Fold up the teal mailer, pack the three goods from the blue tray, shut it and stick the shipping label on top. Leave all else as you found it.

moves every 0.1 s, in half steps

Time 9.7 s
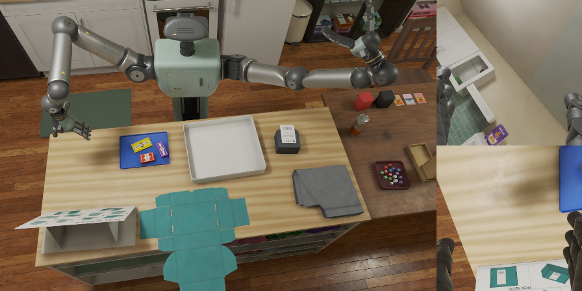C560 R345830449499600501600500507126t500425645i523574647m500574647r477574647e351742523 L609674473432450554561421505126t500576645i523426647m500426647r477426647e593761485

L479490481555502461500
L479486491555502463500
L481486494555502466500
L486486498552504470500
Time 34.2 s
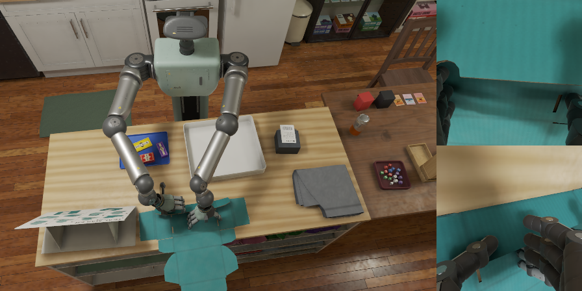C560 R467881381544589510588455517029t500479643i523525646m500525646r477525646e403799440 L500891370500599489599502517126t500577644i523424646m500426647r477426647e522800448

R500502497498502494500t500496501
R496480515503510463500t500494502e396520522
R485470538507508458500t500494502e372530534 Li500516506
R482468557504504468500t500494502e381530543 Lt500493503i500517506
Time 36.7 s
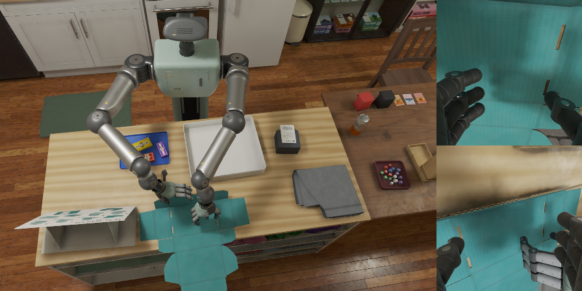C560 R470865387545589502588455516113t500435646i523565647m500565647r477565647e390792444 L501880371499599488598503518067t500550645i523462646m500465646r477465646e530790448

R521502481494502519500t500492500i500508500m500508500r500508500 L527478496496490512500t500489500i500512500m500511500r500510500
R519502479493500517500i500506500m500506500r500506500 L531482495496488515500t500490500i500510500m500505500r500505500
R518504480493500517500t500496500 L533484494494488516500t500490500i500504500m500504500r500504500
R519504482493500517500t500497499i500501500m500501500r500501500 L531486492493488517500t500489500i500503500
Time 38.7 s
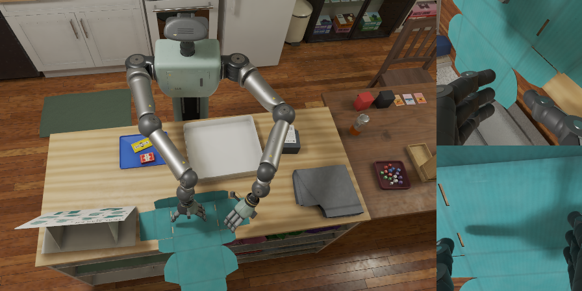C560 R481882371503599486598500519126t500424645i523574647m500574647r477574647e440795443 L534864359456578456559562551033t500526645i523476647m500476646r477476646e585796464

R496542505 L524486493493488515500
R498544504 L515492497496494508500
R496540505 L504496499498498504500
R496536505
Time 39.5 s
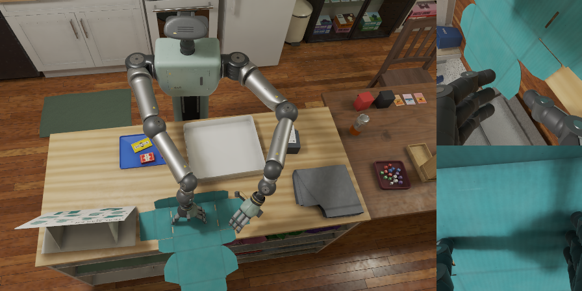C560 R481891371504599486598499519126t500423645i523576645m500574647r477574647e444803444 L537862358453573451551568552033t500526645i523476647m500476646r477476646e588799466

Ri500496502
Ri500495502
Ri500495503
Rt500502501i500494503 L496500498
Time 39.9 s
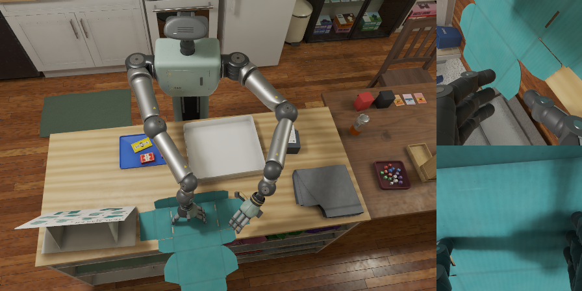C560 R481891371504599486598499519126t500424644i523577645m500574647r477574647e444803444 L537862358453573451551568552033t500526645i523476647m500476646r477476646e588799466

L494500495
Ri500493503 L493500493
hold
Ri500492503
Rt500503501
Ri500491504
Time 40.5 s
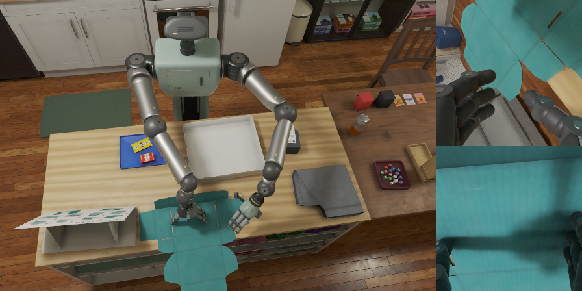C560 R481891371504599486598499519126t500423644i523576646m500574647r477574647e444803444 L537862357453573451551568552033t500526645i523476647m500476646r477476646e587799466

Rt500503502 L500516497
Ri500490504 L504552495
L507578495502502499500
Rt500504502i500490504 L507582495
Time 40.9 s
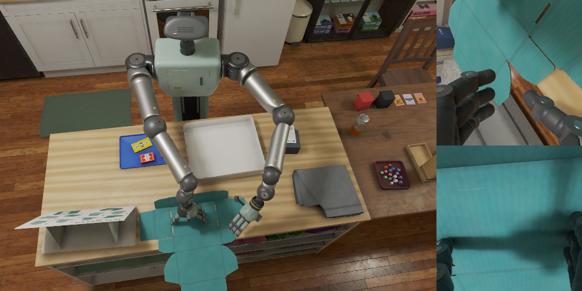C560 R481891371504599487598499519126t500423645i523576646m500574647r477574647e444803444 L538874356453574452552568552033t500526645i523476647m500476646r477476646e586804464

Ri500489504 L504570495500502500500
L502558496
L499540498
Ri500488504 L497520500
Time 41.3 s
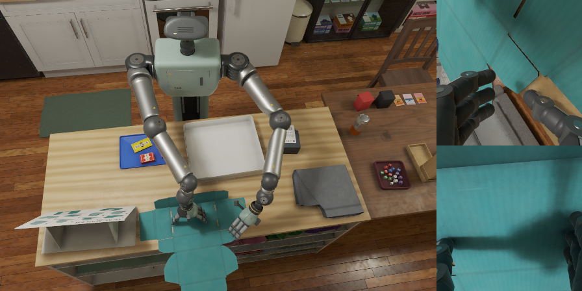C560 R481891371504599487598499519126t500423645i523576646m500574647r477574647e444803444 L538885356452573452552568552033t500526645i523476647m500476646r477476646e583810463

hold
Rt500505501
hold
Ri500487505 L499502498
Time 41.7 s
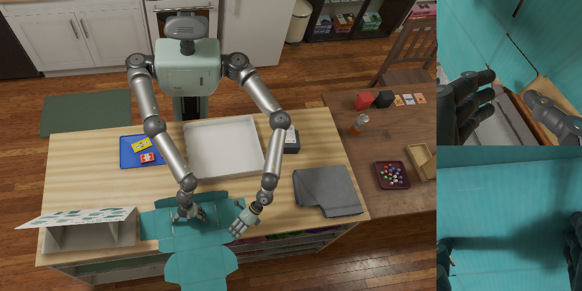C560 R481891371504599486598499519126t500423644i523576646m500574647r477574647e444803444 L538885356452573452552568552033t500526645i523476647m500476646r477476646e583811463

Rt500506502i500486505 L499508498
Rt500506503 L499512498
Ri500485505 L499512498e494500499
R497502500500500500500 L497500500e498500497
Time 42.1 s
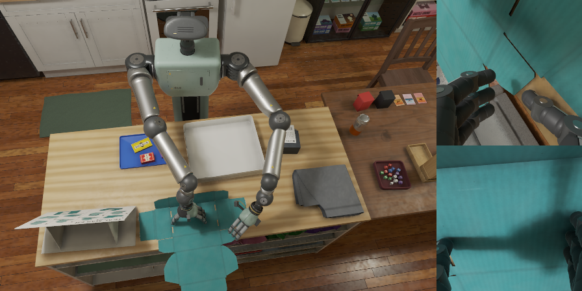C560 R481891371504599487598499519126t500423644i523575646m500574647r477574647e444803444 L539887356452573452552568552031t500524644i523476647m500476646r477476646e582811463

Rt500507503i500485505 Lt500503501
Ri500487504
Ri500490503 Lt500504501
hold
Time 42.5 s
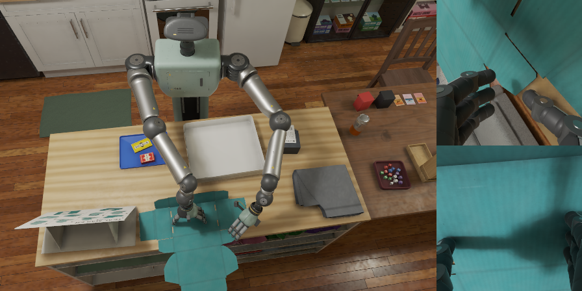C560 R482891370504599487598498519126t500426645i523571648m500574647r477574647e444802444 L538886356452573452552568552032t500525645i523476647m500476646r477476646e583811463

Rt500504502i500491503
R496510505i500492503 L497500502t500503501
R493528507i500493503 L490500503
R491542511497500502500t500503501i500493502 L481502501t500503501
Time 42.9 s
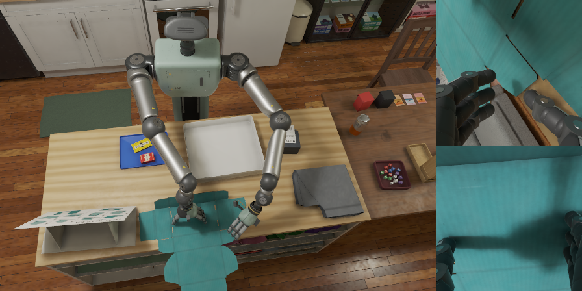C560 R481891370504599486598498519126t500426646i523572648m500574647r477574647e443802443 L537886356452573452552568552033t500526645i523476647m500476646r477476646e583811463

R491546511i500493502 L477502499t500503501
R494546512t500502501i500493503 L478500496
R495546511502500503500t500501501i500493503 L479488495t500502500
L480474497500502503500
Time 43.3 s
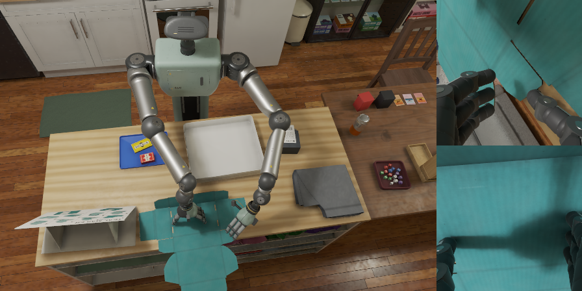C560 R481891370504599486598498519126t500426646i523572648m500574647r477574647e442802443 L535884356453574452552568552038t500531646i523476647m500476646r477476646e582811463

Rt500501500i500494502 L478464496t500498499
Rt500500499 L477464495t500495499
Ri500495502 L469466495t500493499
Ri500495502 L464468494t500492499
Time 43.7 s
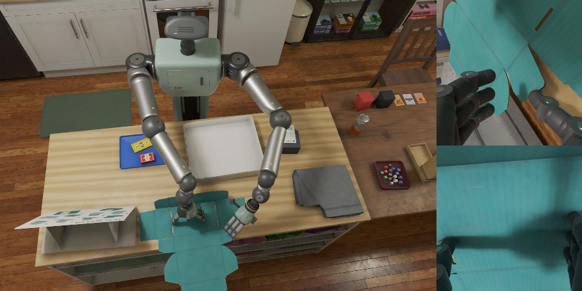C560 R481891370504599486598498519126t500426645i523573647m500574647r477574647e442802443 L533877355453573451552568552038t500531645i523476647m500476646r477476646e582807463

Rt500499500 L455474492t500491499
Ri500495502 L457478491t500492499
L490482497t500494500
Ri500495502 L534492503t500497500
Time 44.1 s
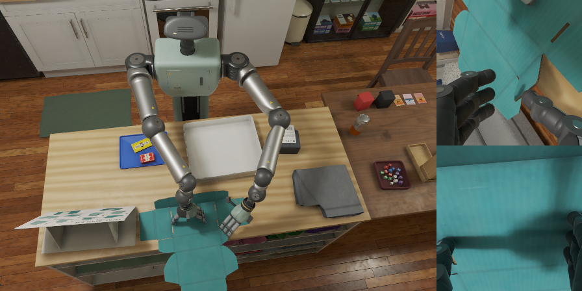C560 R481891370504599486598499519126t500425645i523574647m500574647r477574647e443802444 L529872355452573452552568552030t500523644i523475647m500476646r477476646e581805461

Rt500499500i500495502 L558514506
L553540509t500502500
L536562506t500503500
Rt500498499i500495502 L524564503
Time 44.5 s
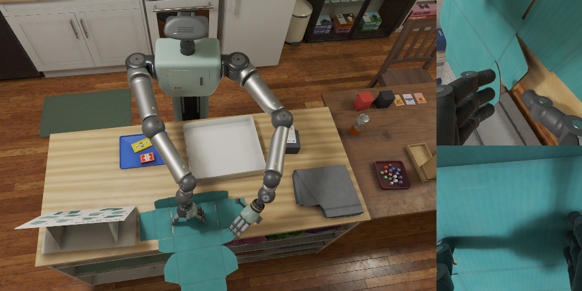C560 R481891370504599486598499519126t500425645i523574647m500574647r477574647e442802443 L540881357451573452552568551031t500524644i523476647m500476646r477476646e585809464

L508542501
Lt500501500
L499500498
hold
Ri500496502
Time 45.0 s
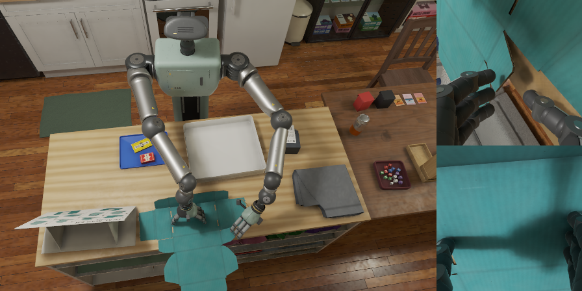C560 R481891370504599486598498519126t500425645i523573647m500574647r477574647e442802443 L541885357451573452552569551032t500526644i523475647m500476646r477476646e585812465

Rt500498499
L485502496e492494496
L464506491
L453504489
L450498489
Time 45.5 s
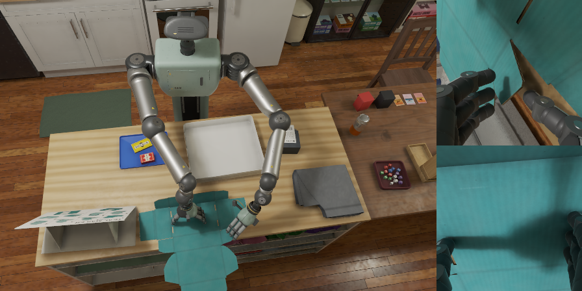C560 R481891370504599486598498519126t500425645i523573647m500574647r477574647e442802443 L535885356451573452552569551032t500526644i523475647m500476646r477476646e582811463

L454480491500498500500
Ri500496502 L457462491
L454456491
Rt500497500 L449464490t500500501
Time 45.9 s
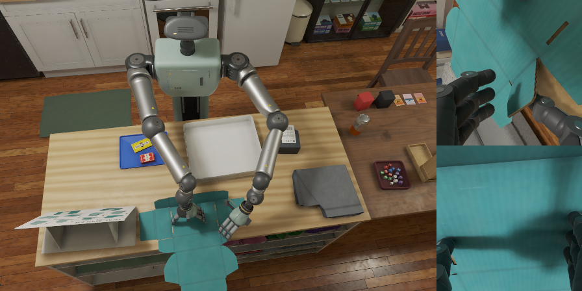C560 R481891370504599486598498519126t500425645i523574647m500574647r477574647e442802443 L526879354452573451551569552033t500526645i523476647m500476646r477476646e579809460

Ri500497502 L437478488
L435498487502500499500
L437516488505500494500
Ri500497501 L445532488510500490500
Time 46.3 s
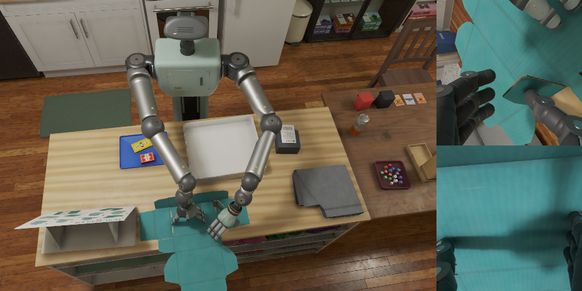C560 R481891370505599486598498519126t500424646i523574647m500574647r477574647e442802443 L512877351453575453553567553034t500527646i523476647m500476646r477476646e570808456

Rt500498498 L455540488510500490500t500499499
L467544492510500490500t500499499
L484532494507500493500
hold
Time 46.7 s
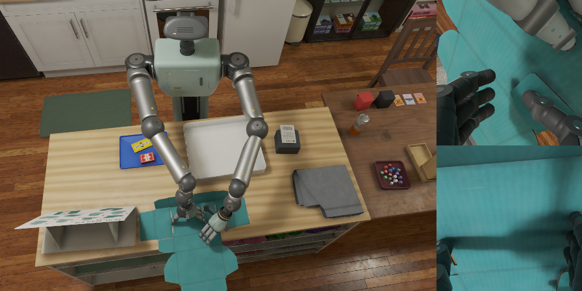C560 R481891370504599486598498519126t500423644i523575647m500574647r477574647e442802443 L505885350458581458557559557031t500524644i523475647m500476646r477476646e555809451

L507484503497500502500
L521446505491500509500e564474518
L539416507488500511500t500502501
Rt500501501i500495502 L547414511488500511500
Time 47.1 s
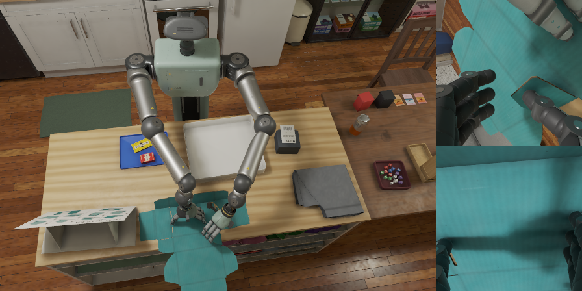C560 R481891370505599486598498519126t500422644i523575646m500574647r477574647e442802443 L510874351455576454554565554032t500525644i523475647m500476646r477476646e567804454

L537440508493500507500
L516476501498500504500
Rt500502501i500494502 L499496498
hold
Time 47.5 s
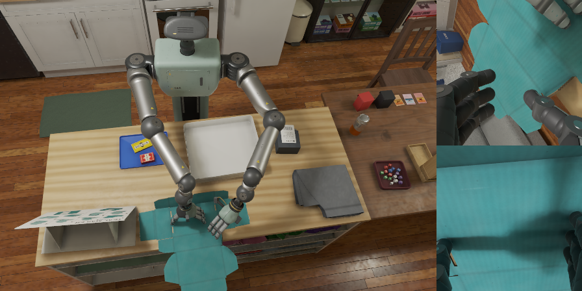C560 R481891370505599486598498518126t500422644i523575646m500574647r477574647e442802443 L514866352452573451552568552033t500526645i523475647m500476646r477476646e574802457

L499502498
Rt500503502i500493503
hold
Rt500504502i500492504 L500504500
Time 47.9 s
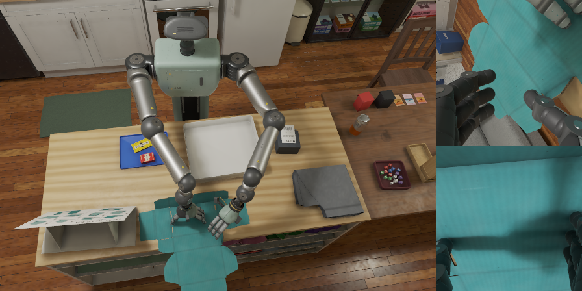C560 R481891370505599486598498518126t500423644i523575646m500574647r477574647e442802443 L515866352452573451552568552033t500526645i523475647m500476646r477476646e574802457

hold
hold
Rt500504502i500491504 L501502504500502500500
L510502542500512503500t500504500i500496500m500496500r500496500
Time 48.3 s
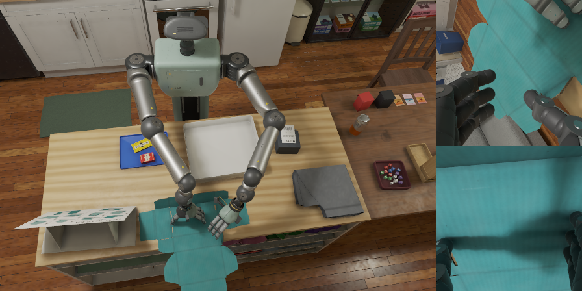C560 R480891370505599486598498518126t500423644i523576646m500574647r477574647e442802443 L515866352452573451552568551033t500526645i523475647m500476646r477476646e575803458

Rt500505502 L521500581498520504500m500495500r500495500
Ri500490503 L526498599497524507500t500504500i500496500m500496500
R501542512 L524498603497526507500
L523500601499528506500e567496560
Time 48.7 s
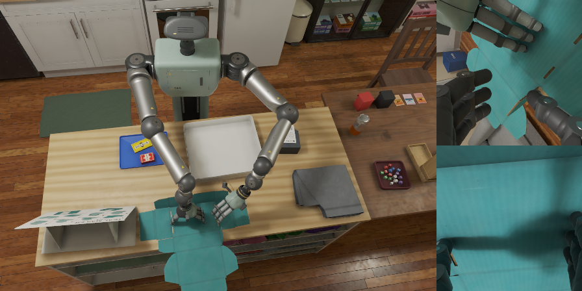C560 R481891370505599486598498518126t500423644i523576646m500574647r477574647e442802443 L520866373442570459557572541041t500530645i523471647m500471646r477471646e593804470

Rt500506502i500489504 L522498600499528506500
L523498601497528507500
Rt500507503 L522500600499526506500
Ri500488505 L522498600499526506500
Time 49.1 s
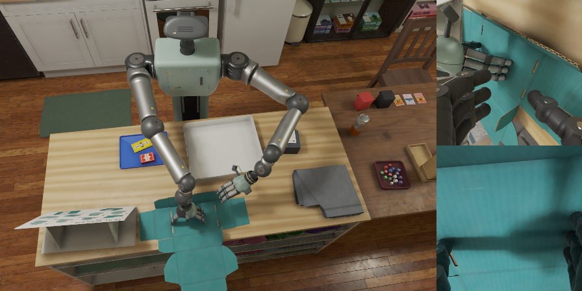C560 R480891370505599486598498518126t500423644i523576646m500574647r477574647e442802443 L525865395432567470561574527042t500531645i523471647m500471646r477471646e605804485

Ri500487505 L513500598497524510500
L485516586493512517500
Rt500507504 L457534570491500526500
Rt500508504i500486505 L458558527493496525500e506538518
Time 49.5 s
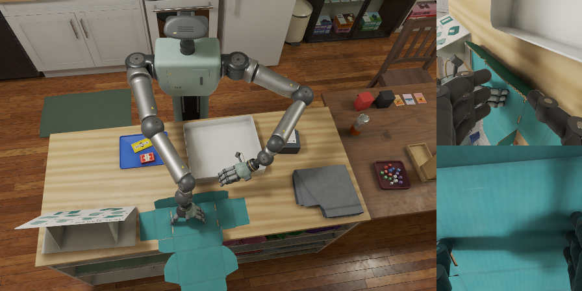C560 R480891370505599486598498518126t500423644i523576646m500574647r477574647e442802443 L522868414422557473554582518042t500531645i523471647m500471646r477471646e613808499

L474576487496496515500
Rt500508503i500486505 L501552453497500507500
L522522438500504503500
Rt500509503i500485505 L521502429500508500500
